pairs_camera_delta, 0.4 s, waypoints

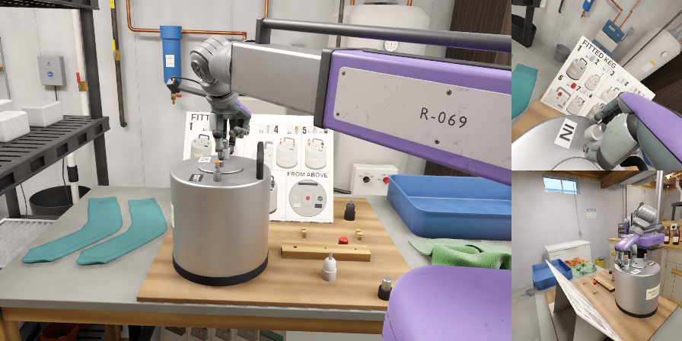R -70 -44 878, -3 95 31, 23 -30 93, 28, tips 15 25 122, 24 68 123, 6 68 122, -8 29 71, -17 30 62. Base. Camera 490, 3 -95 -32

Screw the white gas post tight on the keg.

position x=+1 y=+0 z=+0 rotation rx=+1.5 ry=-46.5 rz=-15.1 thumb thumb_x=+0 thumb_y=+1 thumb_z=+0 index index_x=+0 index_y=+1 index_z=+0 middle middle_x=+0 middle_y=+0 middle_z=+0 ring ring_x=-1 ring_y=+2 ring_z=+6 little little_x=+0 little_y=+1 little_z=+6 | base forward=+0 left=+0 turn_left=+0.0
